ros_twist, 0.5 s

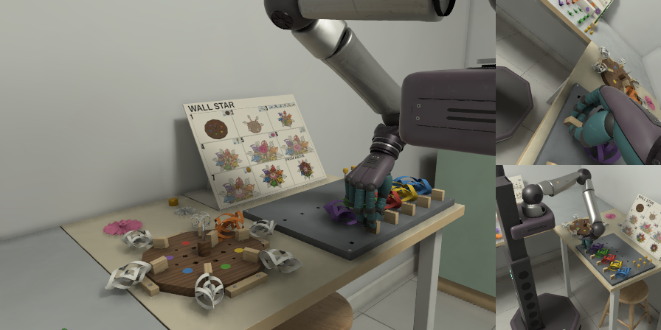R 332 -105 27, 0 0 -100, 0 100 0, 10, tips 15 33 124, 24 58 126, 6 58 126, -10 40 66, -21 39 59. Base. Camera -92 581 339, 74 -62 -24, -65 -76 -3

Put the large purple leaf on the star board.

twist: {linear: {x: -0.001, y: 0.001, z: 0.036}, angular: {x: 0.00, y: 0.00, z: 0.00}}
gripper: {position: 0.000}
thumb: {thumb_x: 0.003, thumb_y: 0.018, thumb_z: -0.007}
index: {index_x: -0.001, index_y: -0.010, index_z: -0.005}
middle: {middle_x: -0.001, middle_y: -0.008, middle_z: -0.003}
ring: {ring_x: 0.000, ring_y: 0.000, ring_z: -0.008}
little: {little_x: 0.003, little_y: 0.000, little_z: -0.008}
cmd_vel: {linear: {x: 0.000, y: 0.000}, angular: {z: 0.000}}
